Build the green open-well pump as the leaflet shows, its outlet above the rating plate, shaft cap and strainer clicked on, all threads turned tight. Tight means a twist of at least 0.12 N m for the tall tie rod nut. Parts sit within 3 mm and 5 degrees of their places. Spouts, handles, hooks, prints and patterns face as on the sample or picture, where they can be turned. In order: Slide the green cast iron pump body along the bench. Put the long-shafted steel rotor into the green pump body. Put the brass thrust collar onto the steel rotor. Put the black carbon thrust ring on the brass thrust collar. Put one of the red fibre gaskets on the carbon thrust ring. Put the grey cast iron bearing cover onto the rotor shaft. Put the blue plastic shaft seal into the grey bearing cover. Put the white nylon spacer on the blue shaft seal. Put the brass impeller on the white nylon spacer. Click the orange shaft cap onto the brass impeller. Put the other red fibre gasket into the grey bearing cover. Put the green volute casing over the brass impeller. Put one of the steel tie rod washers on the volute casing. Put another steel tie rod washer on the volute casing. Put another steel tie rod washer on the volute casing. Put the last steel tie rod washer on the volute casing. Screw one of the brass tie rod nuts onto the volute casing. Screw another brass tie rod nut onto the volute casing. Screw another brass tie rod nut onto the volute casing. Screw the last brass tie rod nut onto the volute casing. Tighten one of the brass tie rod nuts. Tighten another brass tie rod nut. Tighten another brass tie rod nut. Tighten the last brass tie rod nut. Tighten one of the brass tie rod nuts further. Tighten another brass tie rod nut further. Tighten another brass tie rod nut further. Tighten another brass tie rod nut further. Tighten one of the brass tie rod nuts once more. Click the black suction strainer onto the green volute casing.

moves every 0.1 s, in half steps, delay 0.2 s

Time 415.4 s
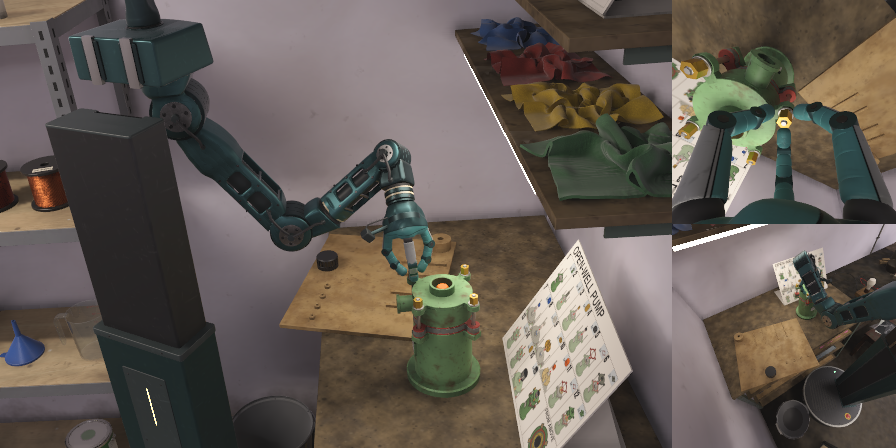C528 R522702567511599493498507600027t500478652i519511652m481511652e459681587

R497500500500464500500
R497498500500462500500
R499498499500462500500
R499500499500462500500
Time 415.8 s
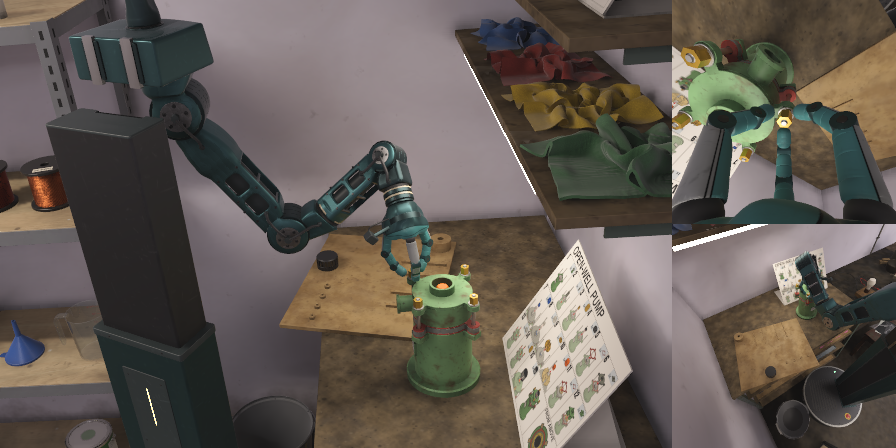C528 R522702567512599495482507598027t500478652i519511652m481511652e457682586

R500502500500462500500
R500500500500462500500
R499500499500462500500
R500500497501462499500
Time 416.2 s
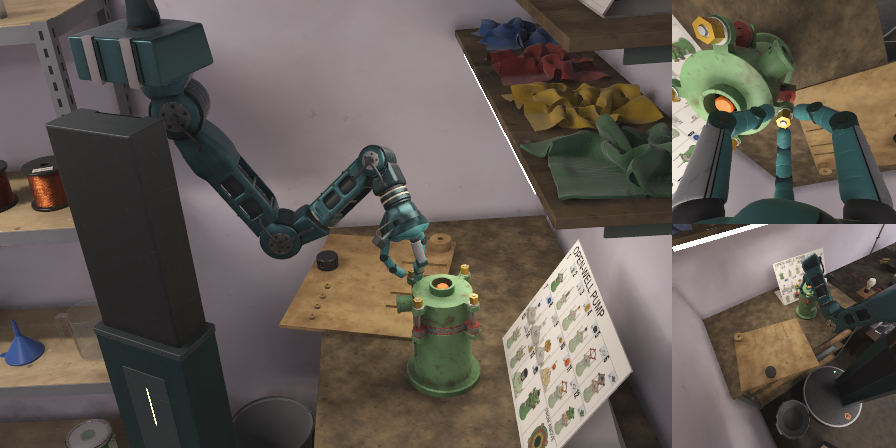C528 R522702567512599499453507588027t500478652i519511652m481511652e453685584

R501500499501462499500
R500500500500462500500
R500498500500462500500
R500500500500462500500
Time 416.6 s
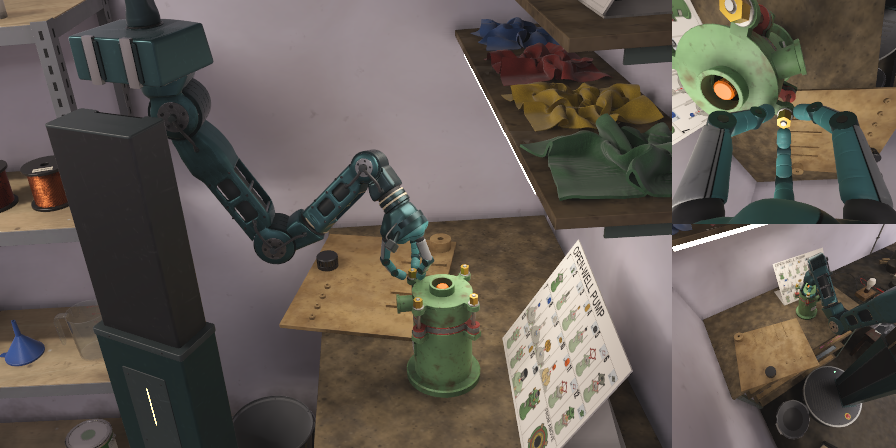C528 R522702567512599502433507574027t500478652i519511652m481511652e451686582

R499500499500462500500
R499500499501462499500
R500500500501472499500
R500500500
